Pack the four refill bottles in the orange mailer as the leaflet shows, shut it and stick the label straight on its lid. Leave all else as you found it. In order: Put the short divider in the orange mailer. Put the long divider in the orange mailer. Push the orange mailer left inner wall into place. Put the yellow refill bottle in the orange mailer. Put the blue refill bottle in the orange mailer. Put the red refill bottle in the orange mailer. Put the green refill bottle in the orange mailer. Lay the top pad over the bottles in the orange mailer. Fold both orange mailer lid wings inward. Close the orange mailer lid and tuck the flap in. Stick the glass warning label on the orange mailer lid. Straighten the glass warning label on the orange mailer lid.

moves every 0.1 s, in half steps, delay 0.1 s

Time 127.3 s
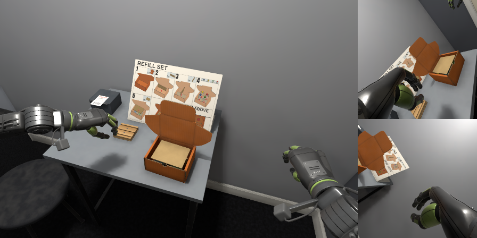C541 R583614339530579554486448584013t515533625i524561625m506561626r490540566l479539560e564569221 L444630383527592528422538450012t515467624i523440625m507439625r490460566l479461560e339599336

R492466499499518496500e525576493
R491472489496518501500e524582501
R490484485493518509500e523586507
R488500484492516517500e521590523
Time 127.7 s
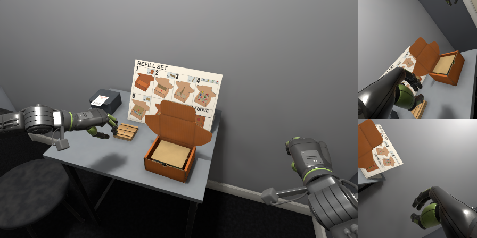C541 R582607339539578549497448585013t515533625i524561625m506561626r490540566l479539560e569586219 L444630384527592528422538450012t515467624i523440625m507439625r490460566l479461560e339599336

R483518490488514527500
R472528496488512533500e516588547
R463530503486508532500e511570556
R450518510486504526500e508560564
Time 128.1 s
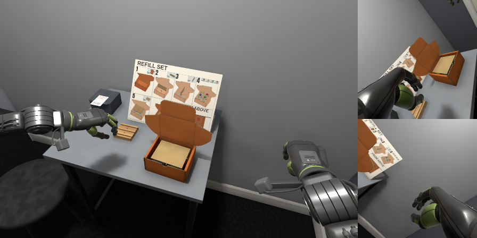C541 R578611337528588539515456588013t515533625i524561625m506561626r490540566l479539560e573605226 L444630383527592528422538450012t515467624i523440625m507439625r490460566l479461560e339599336

R442512510487498522500e503554569
R442506508485496518500e499542566
R446502509486494514500e498530562
R451500508488494511500e497522556
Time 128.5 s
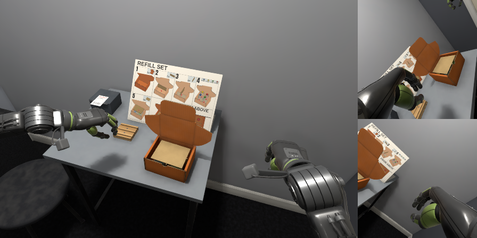C541 R568614338514594531522466592013t515533625i524561625m506561626r490540566l479539560e574616239 L444630384527592528422538450012t515467624i523440625m507439625r490460566l479461560e339599336

R459496505491494509500e496514546
R467492502493494505500e495508538
R478494499496496503500
R486496498
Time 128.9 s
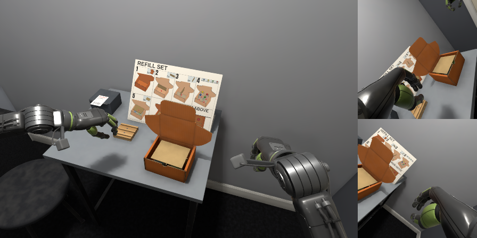C541 R558614340505597523519476595013t515533625i524561625m506561626r490540566l479539560e573620250 L444630384527592528422538450012t515467624i523440625m507439625r490460566l479461560e339599336

R494498499498500500500
hold
hold
hold
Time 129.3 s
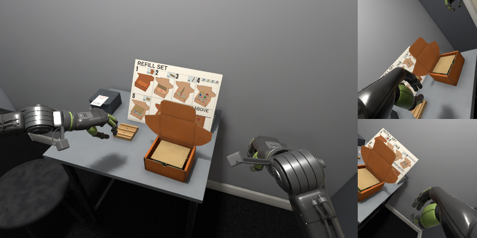C541 R556614340505597522519478596013t515533625i524561625m506561626r490540566l479539560e573620252 L444630384527592528422538450012t515467624i523440625m507439625r490460566l479461560e339599336

Lt501500500i501498500
Lt519492499i502487502m500491503r500500502
Lt542475489i503454497m500472506r499499521l500500509
Lt548458473i503434484m499431495r495468550l495488534
Lt531447460i501437474m498422479r492415543l485450543
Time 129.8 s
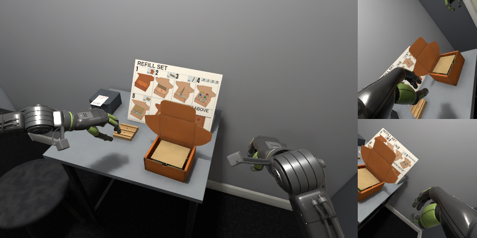C541 R556614340505597522519478596013t515533625i524561625m506561626r490540566l479539560e573620252 L444630384527592528422538450022t544454621i526412627m507422630r490461578l479462565e339599336

Lt500449458i499464479m498444477r493398509l480424522
Lt489467473i499485488m498475483l482432496
Lt490485488i500492492m499492492l493463484
Lt495495497i501494493m500493493r500491492l500485488
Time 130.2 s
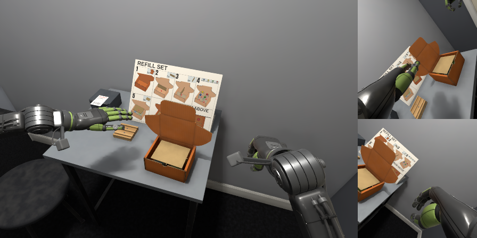C541 R556614340505597522519478596013t515533625i524561625m506561626r490540566l479539560e573620252 L444630384527592528422538450026t558398576i526362603m505352608r482360602l459387594e339599336

Rt501500500i500502500 Lm500495494r500497497l502493493
Rt520509498i501514502m500508503r500500502 Li500498498
Rt541525489i503546496m500528506r499503524l500500509 Ll500498497
Rt548542473i503565484m499569494r495536552l495512534 Ll500498498
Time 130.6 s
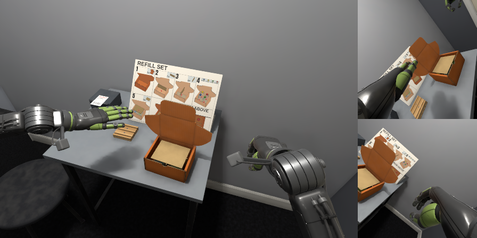C541 R556614340505597522519478596016t526536624i525569627m506565627r490540567l479539560e573620252 L444630384527592528422538450029t555396574i527356596m504347602r482355598l460379588e339599336

Rt531553460i501562474m498578478r492588541l485549543
Rt500551458i500539476m498556476r494596512l480576522
Rt489532473r497568484l482568496 Ll500498498
Rt489514489i500508492m499510491l495537485
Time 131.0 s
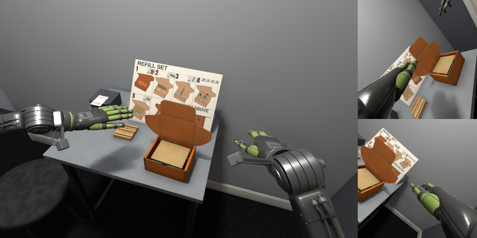C541 R556614340504597522519478596032t564595581i527638602m505645610r483627612l462597603e573620252 L444630384527592528422538450029t555396574i527356597m504347602r482355597l460377585e339599336

Rt495504497m500507493r500510491l501512491
R494496501t498502499r500506495l501507493 L501500506500500498500
R476492515t498501500r500505496 L510512528503494494500
R456486530500504500500 L517524551505486491500
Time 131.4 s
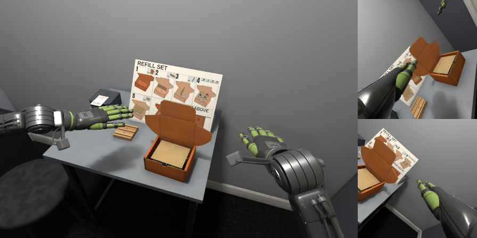C541 R555614340505597522519478596030t556604575i527643597m504653602r483644599l460620588e573620252 L444630385528592528422538450029t555396574i527356597m504347602r482355597l460377585e339599336

R435480546500506500500t500500499 L520534573508478487500
R422476554500506500500r499502498 L523542588510474483500
R418476558500506498500t501500499 L522546590511472481500
R416478555500506498500 L523546588513470481500
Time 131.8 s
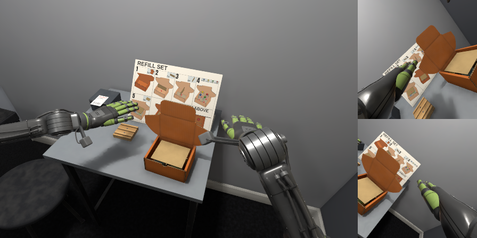C541 R541610351505598522523478595030t555604574i527643597m505653602r482646597l460622585e568620270 L449639402531587537435548441029t555396574i527356597m504347602r482355597l460377585e346607341

R416484555500506500500r500501498 L531546583513470481500e560574522
R416492557502506500500 L537546573511474481500e566572519
R418498558502506498500 L537538557510480485500e561562512
R418504558500506498500r500501498 L529526538507486491500
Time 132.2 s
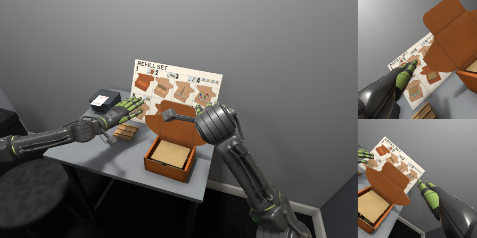C541 R524608364507597522527477593030t556604574i527644597m505653602r482644599l460622585e558616290 L456649419533581549455559433029t555396574i527356597m504347602r482355597l460377585e358621346

R416510557500506500500r500501498 L516510518504492497500
R418516556502508500500r500502497 L503500504502496498500
R422516554502508498500r500502497
R429516549
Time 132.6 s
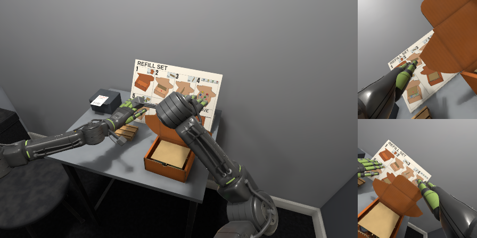C541 R506611377508597521533477592030t556604574i527644597m505653602r483643601l460622585e544614305 L459651423533578553460562433029t555396574i527356597m504347602r482355597l460377585e365627347

R445512537500504500500
R462508525
R483502510
R496500499502500500500
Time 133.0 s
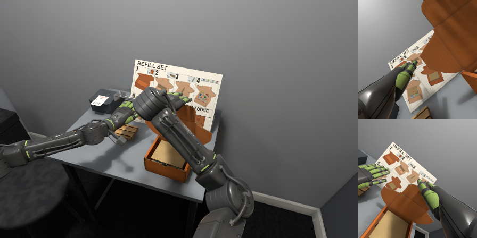C541 R495613385509597520535478591030t556604574i527644597m505653602r483642601l460622585e533613312 L459651423533578553460562433029t555396574i527356597m504347602r482355597l460377585e365627347

R503498496
hold
L500498498
hold
R502498498
L502498498
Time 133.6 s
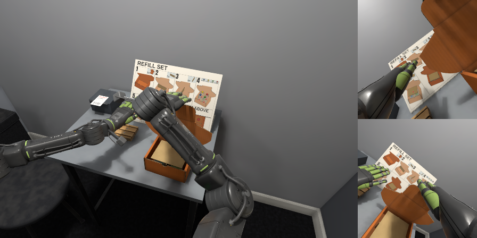C541 R495613385509597521535477591030t556604574i527644597m505653602r483642601l460622585e533613312 L459651423533578553460562433029t555396574i527356597m504347602r482355597l460377585e365627347

R503498496
hold
hold
R495510479
R489522462502500500500
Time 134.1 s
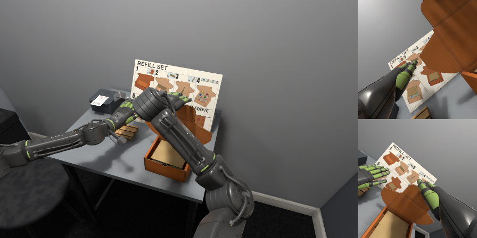C541 R496613385509597521535477591030t556604574i527644597m505653602r483642601l460622585e533614312 L459652423533578553460562433029t555396574i527356597m504347602r482355597l460377585e365627347

R484526451
R483526449r500502497
R484532451498502500500r500502498e507522491
R486542456r499501499e516512488
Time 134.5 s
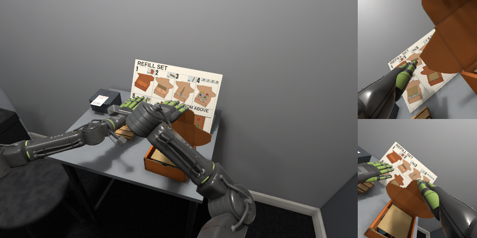C541 R492618376509597523535475590030t556604574i527644596m505653602r483645598l460622585e535619310 L459651423533578553460562433029t555396574i527356597m504347602r482355597l460377585e365627347

R487552462e526504483
R492560469r499499501e529500482 L502498498
R496570481r499498501e520514483
R501568494i500496504m500498503r499498501e510528485
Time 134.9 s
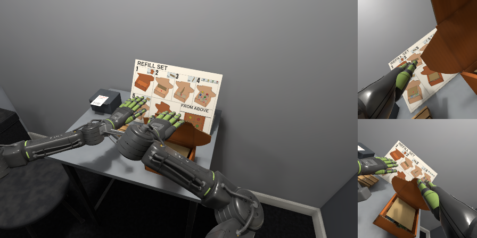C541 R489626367511596525535472590032t556604574i527646593m505655600r482648594l460622585e539619307 L459651423533578553460562433029t555396574i527356597m504347602r482355597l460377585e365627347

R503558504i500497503m500499501r500498501e508530487
R505542507i500497503r500498500
R502504498m500496504
R499466490i500501500r500502496
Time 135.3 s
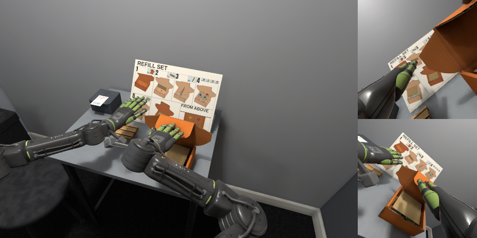C541 R489638368510597523535475590031t556604574i527642598m505657598r482644599l460623585e541624305 L459652423533578553460562433029t555396574i527356597m504347602r482355597l460377585e365627347

R503442494m499496505r500501499
R514432502i500501499m499497504r501499502e505448509
R543436498502498500500i500501499m499497503r500499502e539442483
R576450492506498499500i500502498m499500500e560462458
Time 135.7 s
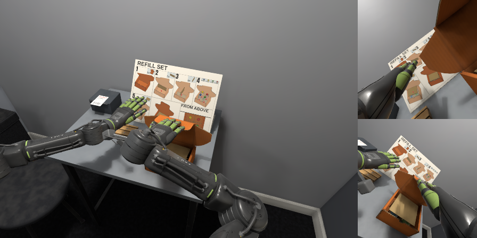C541 R490628367510597522535476591030t556604574i527644597m504652603r482645597l460623585e541618306 L459652423533578553460562433029t555396574i527356597m504347602r482355597l460377585e365627347

R595480499512496498500i500501498m500502498e569500437
R601506512519492496500i500502497e571522421
R604520520521492495500e564536416
R604522522521492493500i500502497e554540414
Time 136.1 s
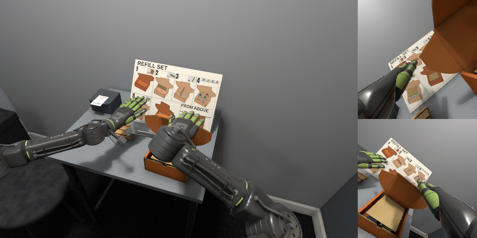C541 R509623368511595530531468589029t556604574i526642599m504653602r482644598l460623585e555615294 L459651423533578553460562433029t555396574i527356597m504347602r482355597l460377585e365627347

R602524522521492493500i500501498e546532413
R600522521523492495500e540520414
R600522521523492495500
R600524521523492495500
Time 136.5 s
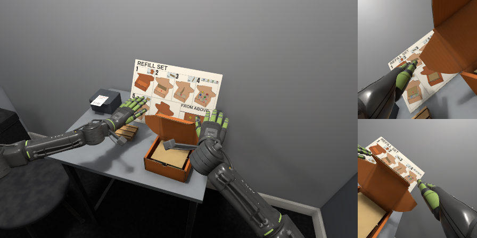C541 R531628374513588545524453585029t556604574i526641600m504654602r482644598l460623585e566622275 L459651423533578553460562433029t555396574i527356597m504347602r482355597l460377585e365627347

R596532525521492495500
R585544528519492494500
R552564531515496496500
R522578531508498497500
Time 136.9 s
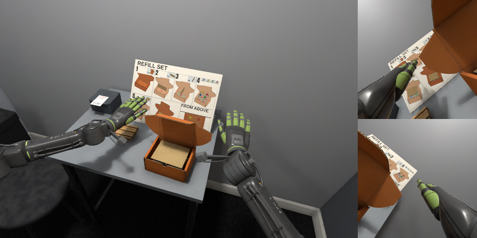C541 R552635380513580558516441579029t556604574i526641600m504654602r482644598l460623585e569625263 L459651423533578553460562433029t555396574i527356597m504347602r482355597l460377585e365627347

R501570526
R496552518
R495526509e493512509
hold
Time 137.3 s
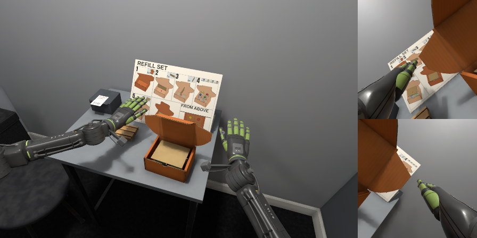C541 R554650386513578561515438577029t556604574i526641600m504654602r482644598l460623585e566633264 L459652423533578553460562433029t555396574i527356597m504347602r482355597l460377585e365627347

R498496498
hold
hold
hold
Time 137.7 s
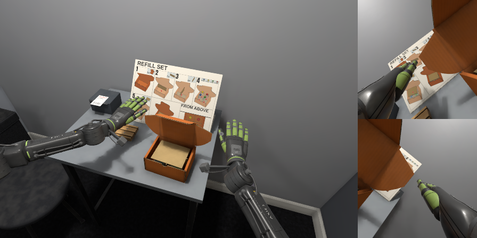C541 R554651386513578561515438577029t556604574i526641600m504654602r482644598l460623585e566633265 L459651423533578553460562433029t555396574i527356597m504347602r482355597l460377585e365627347

R498496500
hold
R496496499
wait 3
R488498496 L503498492
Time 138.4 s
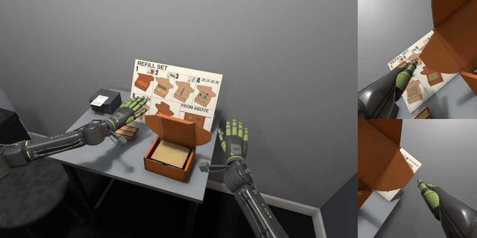C541 R554651386513578561515438577029t556604574i526641600m504654602r482644598l460623585e566633265 L459651423533578553460562433029t555396574i527356597m504347602r482355597l460377585e365627347

R476500497 L508500485
R470500496 L513500481500500502500
R471500494 L513500480
R473500488 L509498475
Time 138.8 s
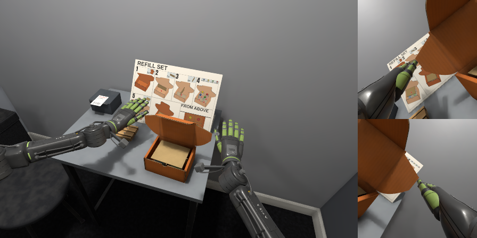C541 R549651386513578561515438577029t556604574i526641600m504654602r482644598l460623585e565635266 L461652421532579553459562433029t555396574i527356597m504347602r482355597l460377585e366628347

R474500480 L504498468
R475498474t501500500 L499496464500498500500
R470496470500502500500t502500500 L499496460500496500500
R462496469498506500500 L504496454500494500500t504501499
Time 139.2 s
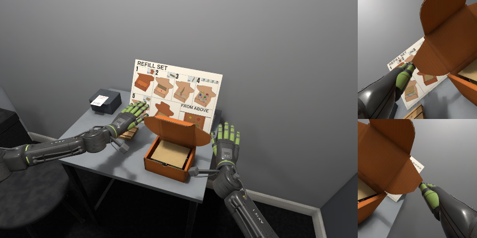C541 R545652382513578561516438577027t552605574i526641600m504654602r482644598l460623585e565636264 L462652414531579553460562432028t551395575i527356597m504347602r482355597l460377585e365630346

R456498470498512498500t505498500 L511496447500490500500
R447496473500514498500t507498499 L518496444502486500500e524514503
R447498477500516498500t505498500 L521496448502484502500t508503499
R448498485498516498500t506498500 L528498455500484502500
